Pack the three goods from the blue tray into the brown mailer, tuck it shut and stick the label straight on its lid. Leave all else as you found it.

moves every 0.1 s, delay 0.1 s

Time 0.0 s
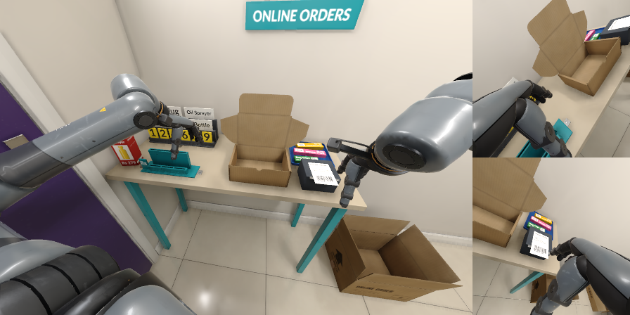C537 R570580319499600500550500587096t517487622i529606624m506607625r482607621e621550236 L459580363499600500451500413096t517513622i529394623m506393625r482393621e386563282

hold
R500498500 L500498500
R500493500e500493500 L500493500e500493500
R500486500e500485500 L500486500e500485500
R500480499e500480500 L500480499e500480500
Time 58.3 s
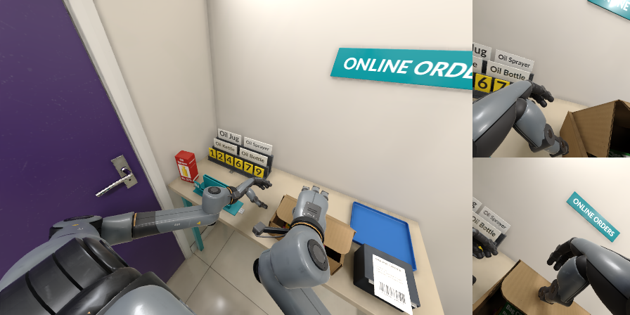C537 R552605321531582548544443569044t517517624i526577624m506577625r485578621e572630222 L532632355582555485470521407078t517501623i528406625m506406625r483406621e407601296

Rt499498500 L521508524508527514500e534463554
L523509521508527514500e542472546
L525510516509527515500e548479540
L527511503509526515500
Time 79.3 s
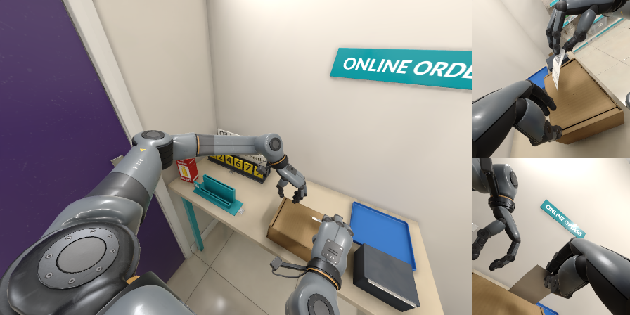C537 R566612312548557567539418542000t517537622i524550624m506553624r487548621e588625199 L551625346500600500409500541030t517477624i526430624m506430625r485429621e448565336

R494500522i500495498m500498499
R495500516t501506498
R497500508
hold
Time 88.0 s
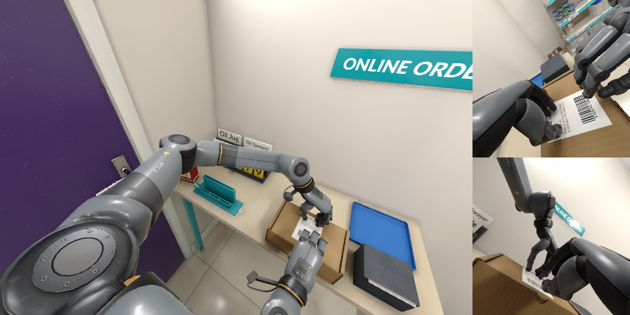C537 R555629306551557564540418541020t517528624i525565625m506565624r486565621e580629199 L569633327500600500409500542027t517475623i526431624m506432624r485429621e463568336

R520486470500499500500t500482500i502517500m500518500r499516500 L481496470m500499500
R526487470500498499500t500485500i501514500m500515500r499514501e530476469 L484506477
R530490474499498498500i501509500r499513500e533470470 L493512491
R534493477499498499500e532465470 L499511499
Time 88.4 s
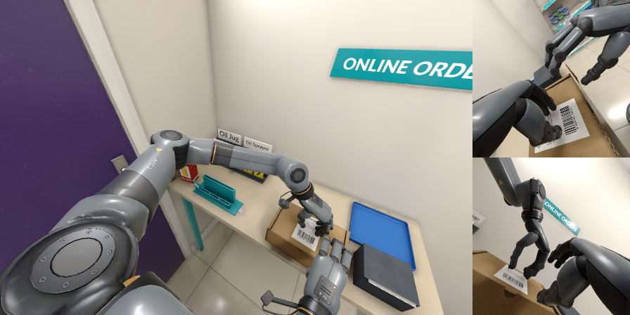C537 R563623295550557565539418542061t517508624i527586625m506586624r484583621e590622187 L563632318500600500410500544029t517476623i526430624m506430625r485429621e458565337

R535494478499498499500
R534494477499498498500 L499495500
R532493478499498498500 L497489497
R525494483499498499500 L493491490
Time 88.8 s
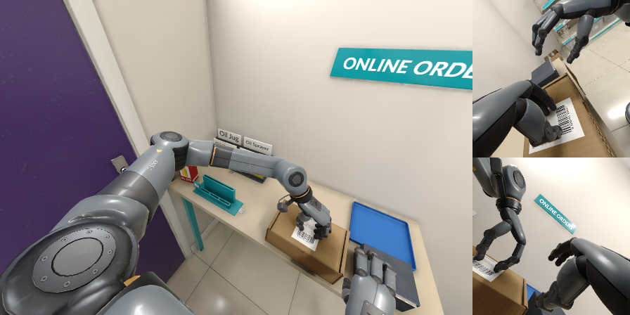C537 R578620285549557566536418545069t517504624i527590625m506590624r484590621e603604173 L563633318500600500410500544029t517476623i526430624m506430624r485429621e457566337

R517496488 L488498485
R509498494500500499500 L490508488
L495514494
L499511498
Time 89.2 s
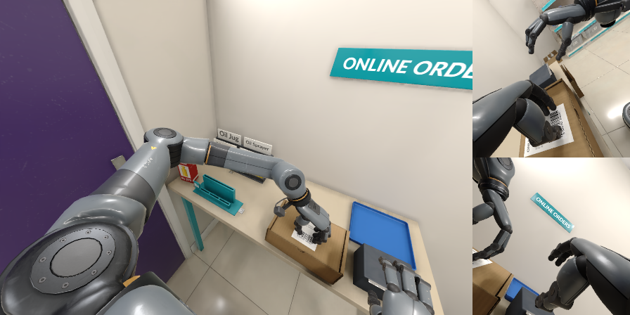C537 R586618279548557566534418546069t517504624i527590625m506590624r484590621e609589168 L559632313500600500410500544029t517476623i526430624m506430625r485429621e454564337

R500501500 L500504500
hold
hold
Lt500500501m500498501
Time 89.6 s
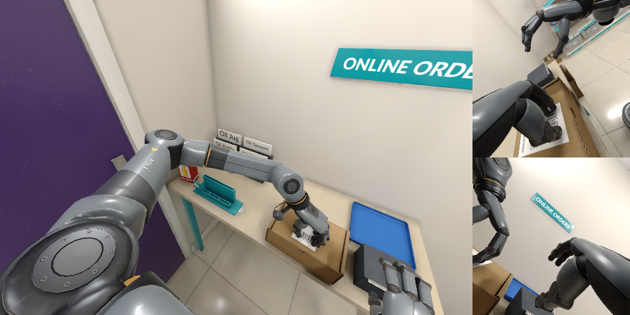C537 R586618279549557566534418546069t517504624i527590625m506590624r484590621e609589168 L559634312500600500410500544029t517476623i526430624m506431624r485429621e454565337

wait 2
Lm500498501
hold
R501500500
hold
Lm500497501
Lt501501500
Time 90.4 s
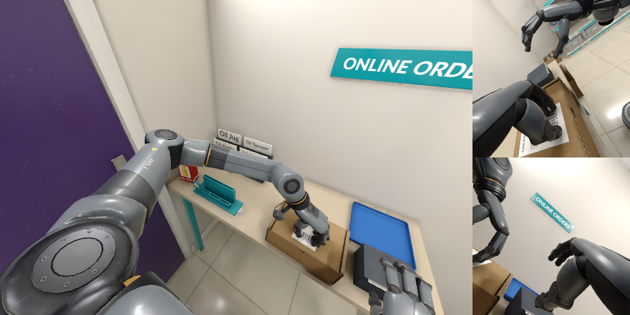C537 R586618279549557566534418546069t517504624i527590625m506590624r484590621e609589168 L559634312500600500410500544029t517476624i526430624m506431624r485429621e454564337

hold
L500499500t501507499i500495500m500491501r500495500
L500490500t501514500i501490501m500486501r499490500
R500500500 L491479503t500518500i501485501m500479500r499485500
L475471508t499516500i501485500r499487500
L460470512t499509499m500492499r499490500
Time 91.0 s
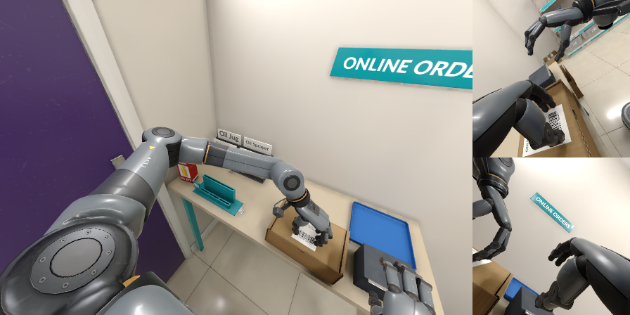C537 R586618279548557566534418546069t517504624i527590625m506590624r484590621e608589167 L557629312500600500410500544052t518488624i526421625m506417625r484420621e452562336

L450475515t500504500m500499500
R499500500 L446480517t500501500i500498500m500501500
L446481518
L453483515
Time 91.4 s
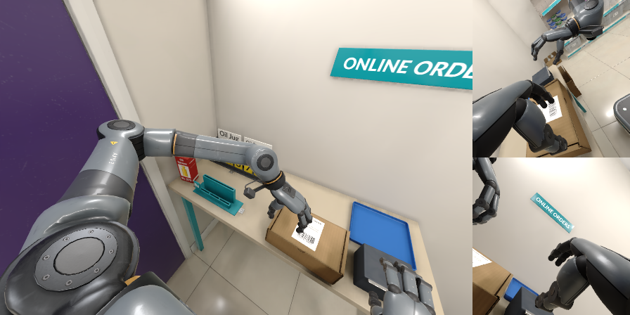C537 R586618279549557566534418546069t517504624i527590625m506590624r484590621e609589167 L537618319501600500410500544070t517497623i527411625m506409625r484410621e431555331

L465487510
L479493507
L492497504
hold
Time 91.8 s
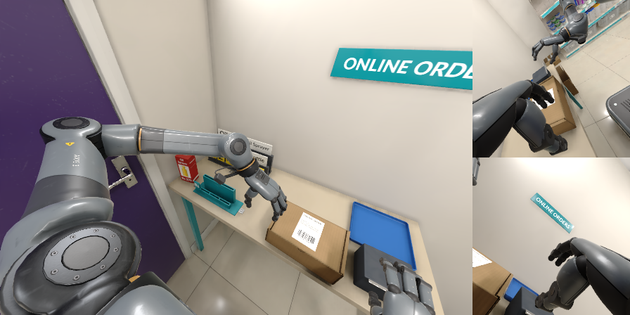C537 R586618279549557566534418546069t517504624i527590625m506590624r484590621e609589168 L522612324501600500410500544070t517497624i527410625m506410625r484410621e417550323

hold
hold
hold
hold
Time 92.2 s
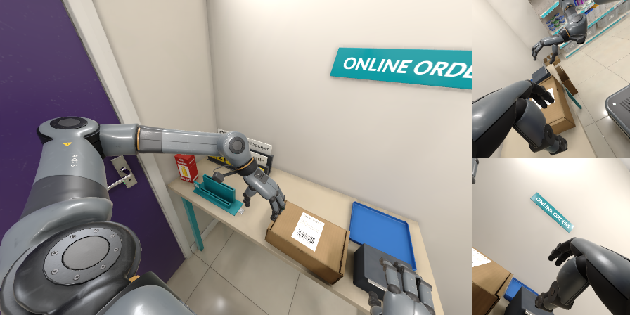C537 R586618279549557566534418546069t517504624i527590625m506590624r484590621e609589167 L521612324500600500410500544070t517497624i527410625m506410625r484410621e416550322

hold
hold
hold
hold
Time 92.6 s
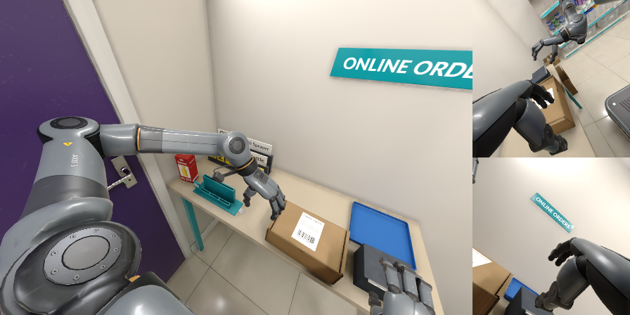C537 R586618279549557566534418546069t517504624i527590625m506590624r484590621e609589167 L521612324500600500410500544070t517497624i527410625m506410625r484410621e416550322

hold
hold
hold
hold
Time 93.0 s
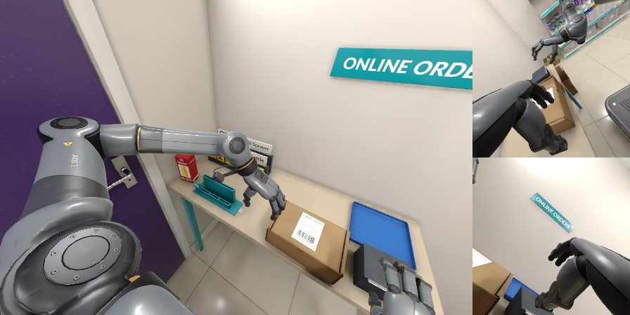C537 R586618279549557566534418546069t517504624i527590625m506590624r484590621e609589167 L521612324500600500410500544070t517497624i527410625m506410625r484410621e416550322

done
